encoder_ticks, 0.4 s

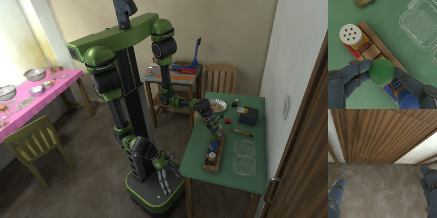R joints 20 0 129 37 -112 51, 524 -300 241, 69 -13 -72, 27 -87 41, 126, tips 0 -75 146, 12 74 147, -12 74 147. L joints -10 -9 120 -2 -69 159, 477 189 116, 12 25 -96, 90 -43 0, 36, tips 0 27 146, 12 -26 146, -12 -26 146. Torso joints 657. Base. Camera 918 -687 1091, -57 56 -61, 76 64 -11
2275,2051,3515,2468,770,2631,126,0,-75,146,12,74,147,-12,74,147,1929,1944,3418,2023,1268,3858,36,0,27,146,12,-26,146,-12,-26,146,657,0,0,2048

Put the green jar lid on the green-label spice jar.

2274,2052,3515,2467,770,2632,126,0,-75,146,12,74,147,-12,74,147,2112,1969,3390,2496,1001,3132,21,0,17,142,12,-17,144,-12,-19,144,656,0,0,2048
